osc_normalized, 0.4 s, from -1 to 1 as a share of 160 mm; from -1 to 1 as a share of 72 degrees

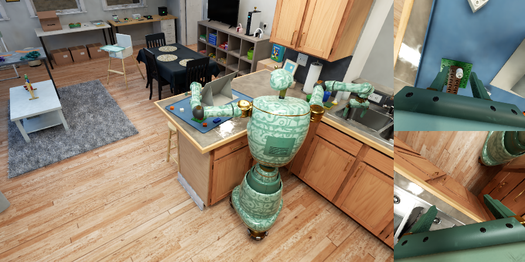R 207 -567 181, 0 0 -100, 0 100 0, 110. L 296 607 75, -1 1 -100, 87 -50 -1, 50. Base. Camera -1340 400 1098, 79 10 -60, 12 -99 0

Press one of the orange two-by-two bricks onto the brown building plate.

[0.000, 0.000, 0.000, 0.000, 0.000, 0.000, -1.00, -0.018, -0.013, 0.146, 0.000, 0.000, 0.021, 0.09, 0.000, 0.000, 0.000]
